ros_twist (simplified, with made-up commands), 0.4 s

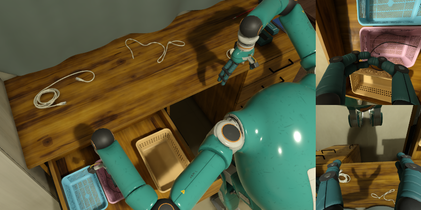R 304 17 286, 0 0 -100, 0 100 0, 126, tips 0 -75 146, 12 74 147, -12 74 147. L 191 603 135, -21 2 -98, 98 -6 -21, 0, tips 0 7 130, 12 -4 131, -12 -4 131. Camera -226 614 1159, 52 -24 -82, -46 -89 -4

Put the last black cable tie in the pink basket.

right_twist: {linear: {x: 0.000, y: 0.000, z: 0.000}, angular: {x: 0.00, y: 0.00, z: 0.00}}
right_gripper: {position: 0.126}
right_thumb: {thumb_x: 0.000, thumb_y: 0.000, thumb_z: 0.000}
right_index: {index_x: 0.000, index_y: 0.000, index_z: 0.000}
right_middle: {middle_x: 0.000, middle_y: 0.000, middle_z: 0.000}
left_twist: {linear: {x: -0.001, y: 0.000, z: -0.045}, angular: {x: 0.00, y: 0.07, z: 0.00}}
left_gripper: {position: 0.000}
left_thumb: {thumb_x: 0.000, thumb_y: 0.000, thumb_z: 0.000}
left_index: {index_x: 0.000, index_y: 0.000, index_z: 0.000}
left_middle: {middle_x: 0.000, middle_y: 0.000, middle_z: 0.000}
